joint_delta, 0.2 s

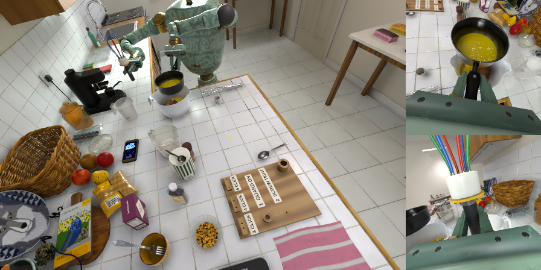R joints 68 65 -68 125 0 -51 -79, 635 -237 238, 97 24 0, 24 -97 1, 23. L joints 122 16 -101 113 100 -109 -38, 559 38 224, 70 10 -71, 15 -99 0, 28. Torso joints 340. Base. Camera 1397 565 736, -58 -32 -75, -31 94 -16

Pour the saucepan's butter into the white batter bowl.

R500501500502500500501477 L487445505495464504500472 B500500500
